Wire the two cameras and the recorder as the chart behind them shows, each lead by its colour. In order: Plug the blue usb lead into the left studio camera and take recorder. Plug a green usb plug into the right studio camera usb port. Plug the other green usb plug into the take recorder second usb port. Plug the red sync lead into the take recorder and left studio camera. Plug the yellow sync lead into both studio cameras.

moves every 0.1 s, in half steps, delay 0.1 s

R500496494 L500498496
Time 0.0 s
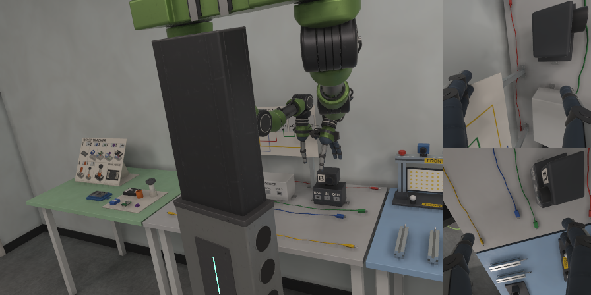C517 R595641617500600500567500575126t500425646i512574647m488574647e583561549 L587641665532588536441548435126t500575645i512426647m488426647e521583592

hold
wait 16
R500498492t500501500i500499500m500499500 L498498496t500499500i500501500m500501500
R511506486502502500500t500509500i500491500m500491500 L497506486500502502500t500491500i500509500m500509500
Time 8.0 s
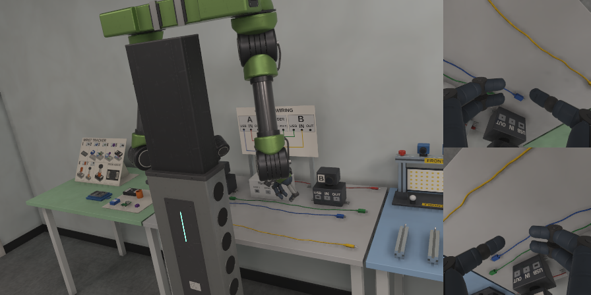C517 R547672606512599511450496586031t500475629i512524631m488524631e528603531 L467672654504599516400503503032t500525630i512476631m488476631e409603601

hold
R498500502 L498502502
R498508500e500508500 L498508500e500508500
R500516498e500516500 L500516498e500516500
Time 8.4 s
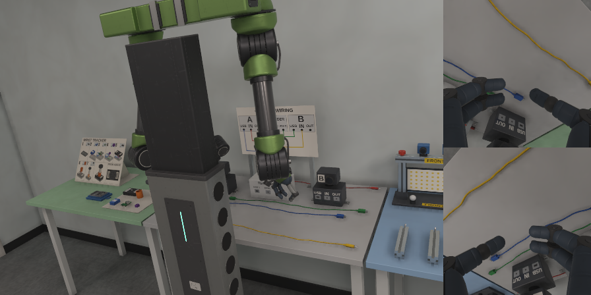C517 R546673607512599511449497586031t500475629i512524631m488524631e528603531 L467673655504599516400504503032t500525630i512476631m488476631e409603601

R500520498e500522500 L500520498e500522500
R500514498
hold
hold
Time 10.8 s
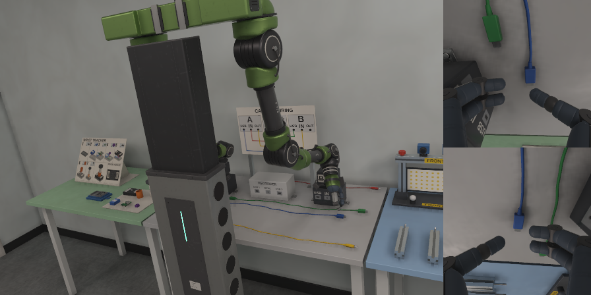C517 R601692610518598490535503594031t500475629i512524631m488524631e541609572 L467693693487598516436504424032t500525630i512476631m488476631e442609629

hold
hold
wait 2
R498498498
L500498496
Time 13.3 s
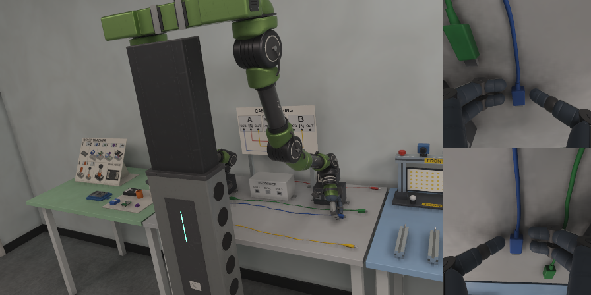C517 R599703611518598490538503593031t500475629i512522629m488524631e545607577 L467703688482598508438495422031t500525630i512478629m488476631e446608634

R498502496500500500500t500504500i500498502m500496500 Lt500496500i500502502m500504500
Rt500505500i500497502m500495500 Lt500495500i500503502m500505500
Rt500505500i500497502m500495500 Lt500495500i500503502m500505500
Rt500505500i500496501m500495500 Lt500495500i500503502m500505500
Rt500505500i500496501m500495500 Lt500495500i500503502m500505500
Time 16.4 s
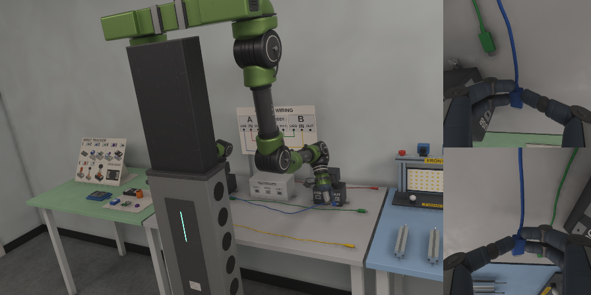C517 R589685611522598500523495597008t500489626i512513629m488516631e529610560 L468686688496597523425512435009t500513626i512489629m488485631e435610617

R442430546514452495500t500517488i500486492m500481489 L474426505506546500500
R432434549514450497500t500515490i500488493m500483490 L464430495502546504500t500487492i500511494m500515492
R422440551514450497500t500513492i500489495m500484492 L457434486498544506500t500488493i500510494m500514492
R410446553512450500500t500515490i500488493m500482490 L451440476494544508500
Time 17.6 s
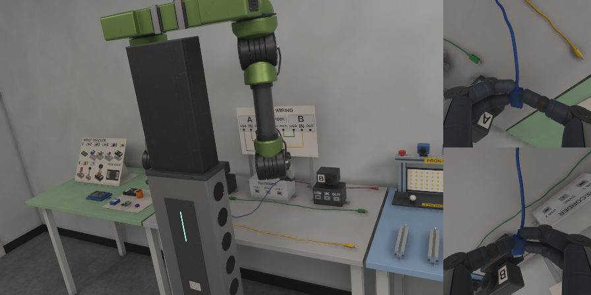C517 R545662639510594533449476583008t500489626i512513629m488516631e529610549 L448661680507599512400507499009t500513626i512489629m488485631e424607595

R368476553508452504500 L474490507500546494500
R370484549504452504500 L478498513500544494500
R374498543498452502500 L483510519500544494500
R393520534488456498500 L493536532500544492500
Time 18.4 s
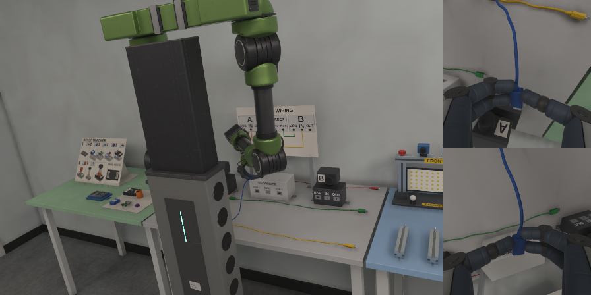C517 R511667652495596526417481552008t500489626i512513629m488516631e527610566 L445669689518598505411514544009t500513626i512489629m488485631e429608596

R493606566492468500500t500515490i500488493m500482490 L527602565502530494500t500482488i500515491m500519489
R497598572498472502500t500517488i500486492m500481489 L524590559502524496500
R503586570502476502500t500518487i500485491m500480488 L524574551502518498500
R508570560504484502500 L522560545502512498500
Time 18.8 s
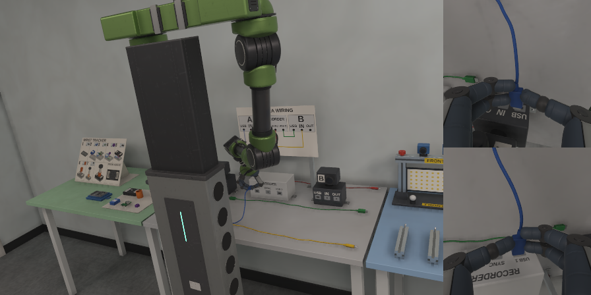C517 R510683662491598520409484539008t500489626i512513629m488516631e523608579 L450685699521598501420517558008t500512626i512489629m488485631e432610607

R514558552504490500500 L522548539502508498500
R518546543502494500500 L521540537
R519538537 L521532533t500483489i500514492m500518489
R515524525 L515522523t500486492i500511494m500515492
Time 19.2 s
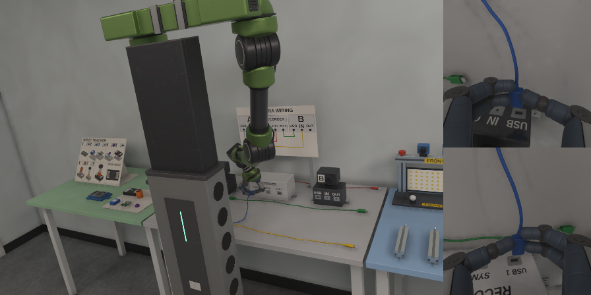C517 R512693671490597520407484533008t500489626i512513629m488516631e522606588 L453693705522597501423517561008t500512626i512489629m488485631e434610615

Rt500517488i500486492m500481489 Lt500488493i500510494m500514492
Rt500514491i500489494m500484491
Rt500512493i500490495m500485492
hold
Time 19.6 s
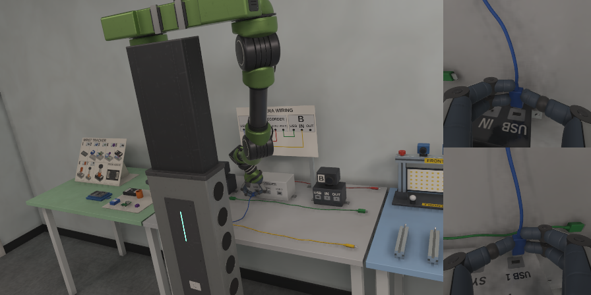C517 R513695674490597520407484532008t500489626i512513629m488516631e522605590 L454695708523597501423517561008t500513626i512489629m488485631e434610617

Rt500513492
hold
hold
R502500498
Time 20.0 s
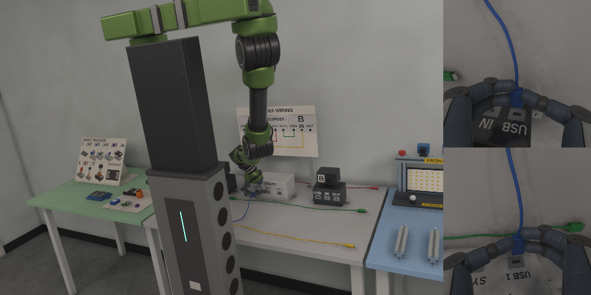C517 R514695674490597520407484532008t500489626i512513629m488516631e522605590 L454695708523597501423517561008t500513626i512489629m488485631e434610617

hold
hold
R502498498
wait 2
R504496504500500504500 L504496502496500496500
R506496510500502508500 L506496506492500492500
R509496514500502510500 L508494510492500492500
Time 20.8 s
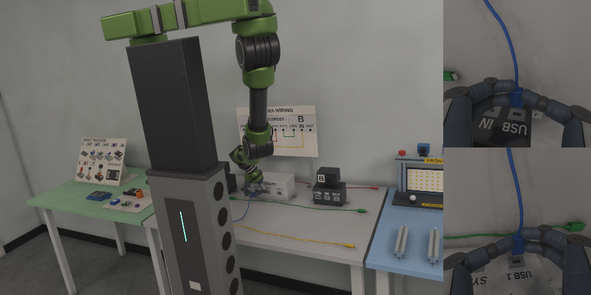C517 R514695674490597520407483532008t500489626i512513629m488516631e522605590 L455695708523597501423518561008t500513626i512489629m488485631e434610617

R509496514 L508496512492500492500
R508498512 L508496512
R508498512500500502500 L508496512
R508496510 L508496512
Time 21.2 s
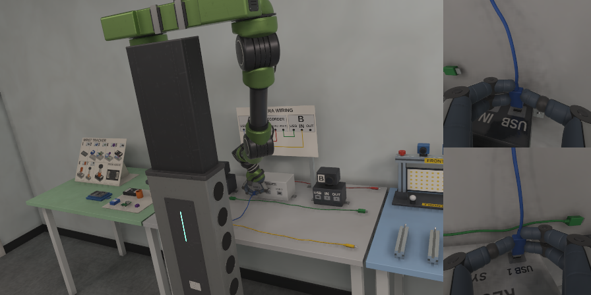C517 R515695676486597520408479533008t500489626i512513629m488516631e523604592 L456695710527596496424524560008t500513626i512489629m488485631e435610622

R508496512t500514491i500489494m500484491 L508496512
R506496512t500516489i500487493m500482490 L508496512t500485491i500512493m500516491
Rt500518488i500486492m500481489 Lt500484489i500514492m500518490
Rt500518486i500485491m500480488 Lt500482487i500515491m500519488
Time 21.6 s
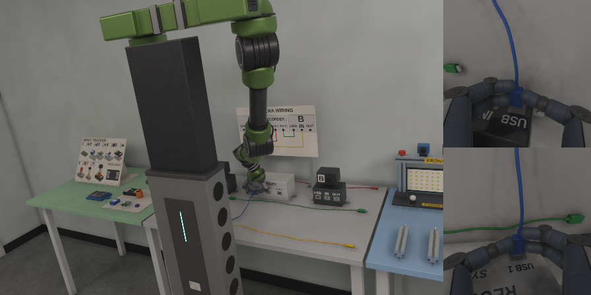C517 R516695677485597520408479533008t500489626i512513629m488516631e523604593 L456695711527596496424524560008t500512626i512489629m488485631e436610623

hold
hold
R507496514 L509496514
R509494520 L513494518
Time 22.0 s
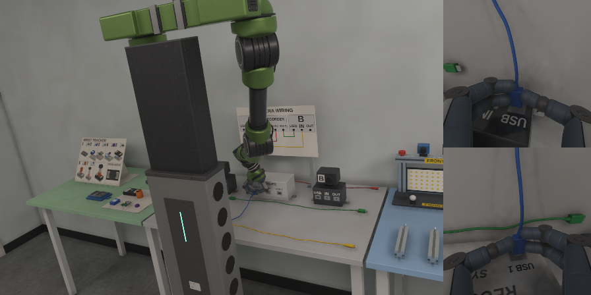C517 R516695677485597520408479533008t500489626i512513629m488516631e523604594 L456695711527596495424524560008t500512626i512489629m488485631e436610623

R513494524 L515494521
R513494526 L517494525
R513496526 L517496525
R513498526 L517498525
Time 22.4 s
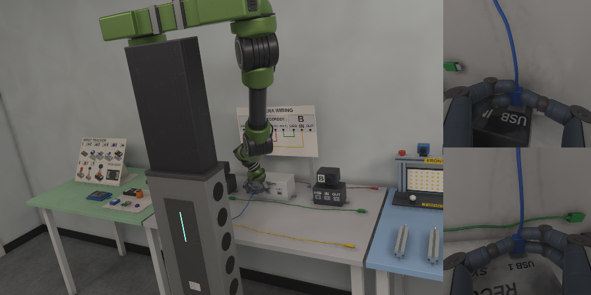C517 R516694677485597519408479533008t500489626i512513629m488516631e523603595 L457694711527596495424524560008t500512626i512489629m488485631e436610625

R513500526 L515500525
R513502526
L515500523
hold
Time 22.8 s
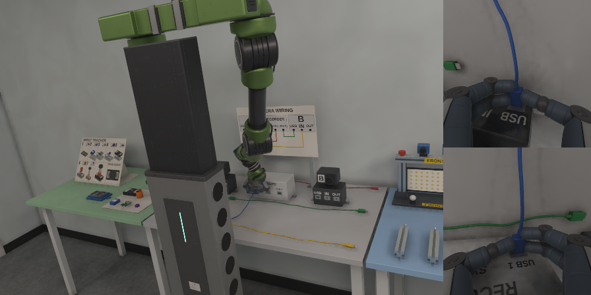C517 R517695678485597520408479533008t500489626i512513629m488516631e523603596 L457695712527596496424524560008t500512626i512489629m488485631e436610626

hold
R507498514 L508498512
R504498508 L506498508
R502498502 L502498502500500502500
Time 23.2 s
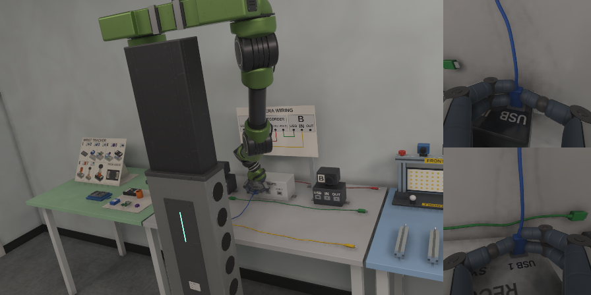C517 R517695678486597520408479533008t500489626i512513629m488516631e523603595 L457695712527596496424524560008t500512626i512489629m488485631e436610625

R500498496 L500498496498500502500
L500498496
R502498496
hold
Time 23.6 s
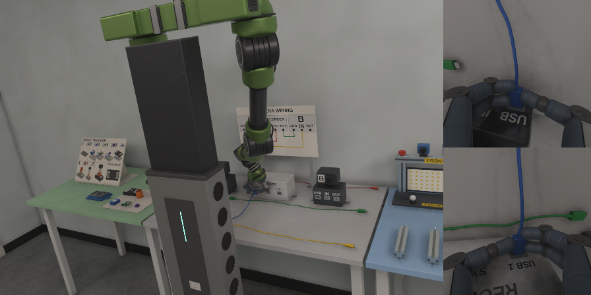C517 R516695678485597520408479533008t500489626i512513629m488516631e523604594 L457695712527596495423524560008t500512626i512489629m488485631e436610624

hold
Lt500483489m500518489
Lt500487492i500512493m500515491
Lt500488493i500510494m500514492
hold
L500498496
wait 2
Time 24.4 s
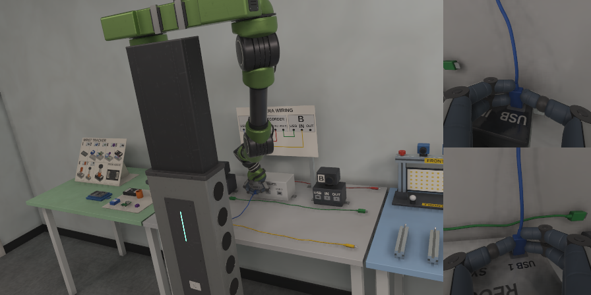C517 R516695678485597520408479533008t500489626i512513629m488516631e523604594 L457695712527596495423524560008t500513626i512489629m488485631e436610624

Rt500517488i500485492
Rt500511493i500491495m500485492 Lt500493496i500505496m500509494
Rt500498500i500501500m500497497 Lt500502501i500496500m500500498
Rt500489503i500508501m500505499 Lt500510503i500490501m500494499
Rt500488504i500510502m500506499 Lt500511503i500489501m500493499
Rt500489503m500506499 Lt500509503i500492501m500494500
Rt500496501i500504501m500503500 Lt500503501m500497500
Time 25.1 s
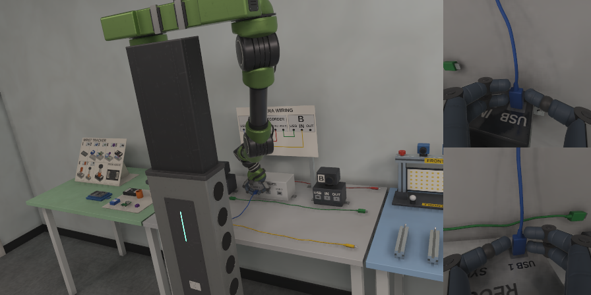C517 R517695678485597520408479533024t500479629i512520630m488521631e523604594 L457695711527596495423524560025t500522629i512480630m488479630e436610624

Ri500501500m500501500 Li500499500
R498498498m500499500 L500496496
R496490492 L496490490
R491482484 L493482482
R487474474 L489474476
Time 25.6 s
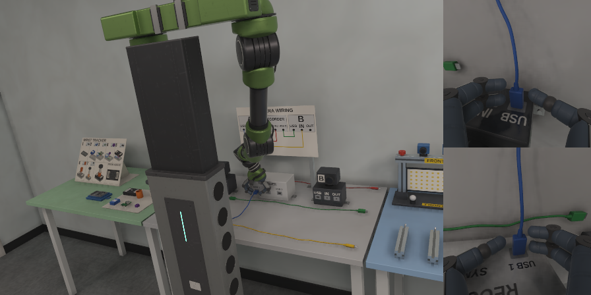C517 R516695678485597520408479533029t500476630i512522631m488522630e523604593 L457695711527596495423524560029t500524630i512478630m488478630e436610624

R485466469 L487468470
R482454457 L481454463
R482442445498502500500 L482444455
R493448420498510498500 L510452448500496500500
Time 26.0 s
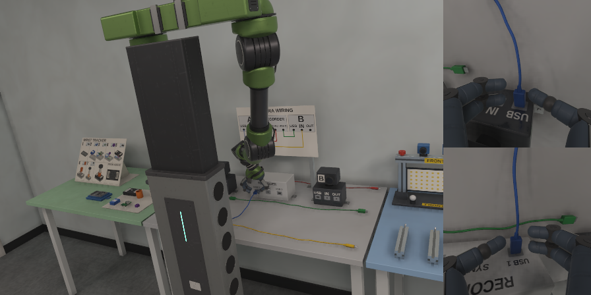C517 R514690674485597520408479533028t500477630i512522631m488522630e523606587 L455690707526596495423524560029t500524630i512478630m488478630e434610618

R510462398496520498500 L544468444500490502500
R531480377496530496500 L566488451500478504500
R547494366494538496500 L573500463500466508500
R561502364494542496500 L567506471500456510500
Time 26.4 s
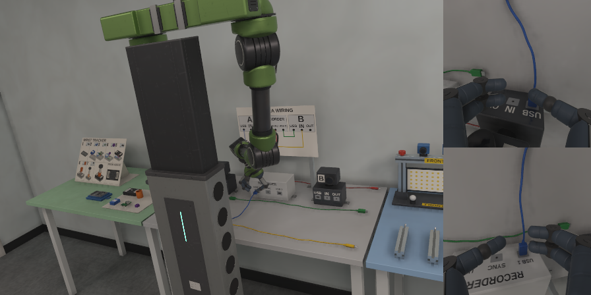C517 R515683657489597520412481543028t500477630i512522631m488522630e527610569 L460684699526597497419523554029t500524630i512478630m488478630e432610611

R573504369492546494500 L563508476500452510500
R587506379492548494500 L557508478502450510500
R600506392492550494500 L553508480502450510500
R612506406492552494500 L547506482500450512500
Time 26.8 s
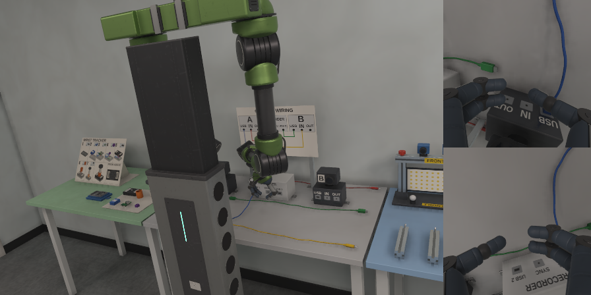C517 R527684637496598518425485564028t500477630i512522631m488522630e530610553 L470686695520598504407518532029t500524630i512478630m488478630e433610615

R619506419492552494500 L543506484500450510500
R625506429492552492500 L540504486500450510500
R630508435492552492500 L534504487500450510500
R632508437492552492500 L530504489500450510500
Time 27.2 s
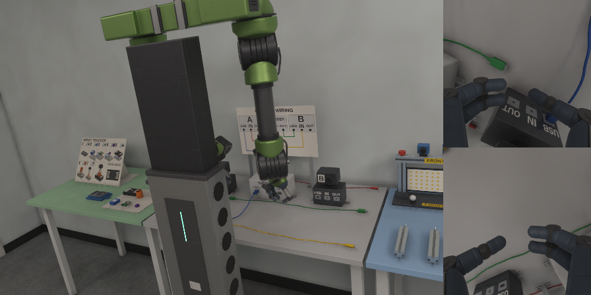C517 R543685626502599515442489581028t500477630i512522631m488522630e529609548 L476687693514599508401513509029t500524630i512478630m488478630e436610619

R632506437492552492500 L526504489500450510500
R632506439492552492500 L524504491500450510500
R634506441490552492500 L522502491500450510500
R638506449490550492500 L522502495500450510500
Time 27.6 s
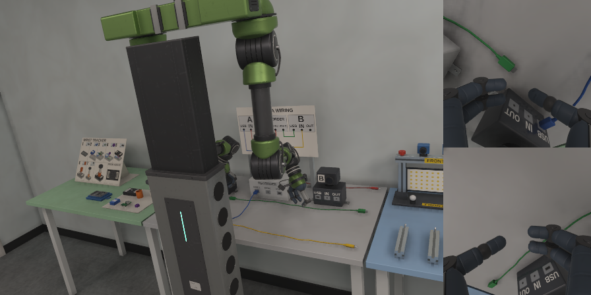C517 R566686615509599508470495595028t500477630i512522631m488522630e525610550 L481688692504599512402507479029t500524630i512478630m488478630e442609626

R643508459490550492500 L522504499502450508500
R647506472492550492500 L526506507506450506500
R650506486492548492500 L530508511508450502500
R652504502492546492500 L533508513508450500500
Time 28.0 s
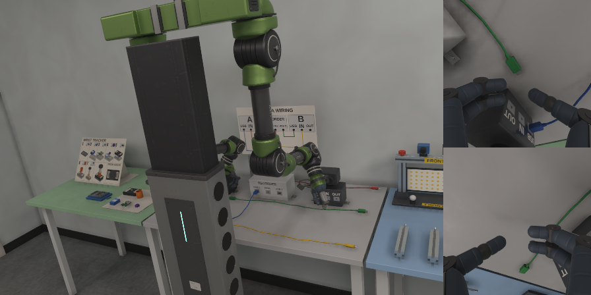C517 R588688608513599500497500600028t500477630i512522631m488522630e531610562 L484689692497599514412504454029t500524630i512478630m488478630e447608631

R651504516492544492500 L531510513508450500500
R649502526494540492500 L526508509506452500500
R641502531494538494500 L522506507504454502500
R621500529496532494500 L516504503502462502500
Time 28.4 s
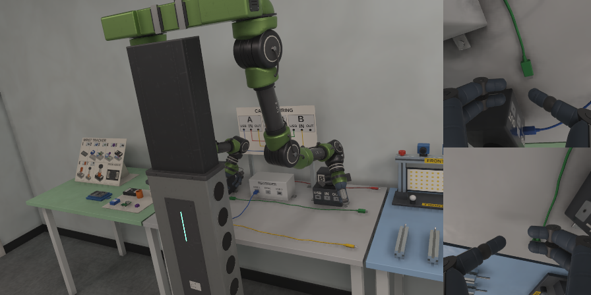C517 R612689610516599493520504598028t500477630i512522631m488522630e549606578 L489690694492598517427506432029t500524630i512478630m488478630e452606636

R595498524496524496500 L510504502502470502500
R559498514498516496500
L500500498500490500500
hold
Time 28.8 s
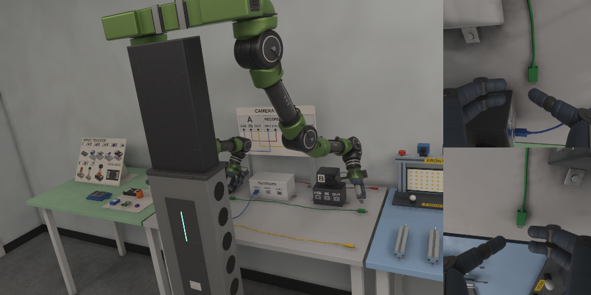C517 R627689614516598489533506594028t500477630i512522631m488522630e562600587 L491691695489598516438506422029t500524630i512478630m488478630e454605639

R500496500 L498498498
R498498500500500500500
hold
hold
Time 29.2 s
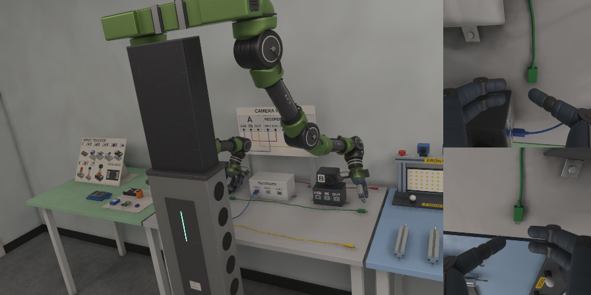C517 R627689614516598488534505594028t500477630i512522631m488522630e563599587 L491691694489598516439506421029t500524630i512478630m488478630e454605639

hold
hold
hold
R496496498 L498500500
R496496498
